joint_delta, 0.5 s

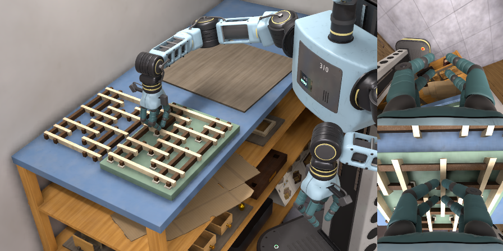R joints 68 54 -65 93 -102 97 5, 509 -293 868, 1 0 -100, -87 -50 -1, 3, tips 18 -9 130, 19 10 129, -19 9 129, -19 -10 129. L joints 72 91 -61 132 -83 97 45, 342 331 944, 1 -1 -100, 100 5 1, 20, tips 19 18 131, 19 -18 131, -19 -18 131, -19 18 131. Torso joints 625. Base. Camera 956 1053 1911, -31 -74 -60, -90 42 -6

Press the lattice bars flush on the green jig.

R525540533629554564591546t500476501i500522502m500524502r500477502 Lt500499500i500500500m500501500r500500500 B500500500
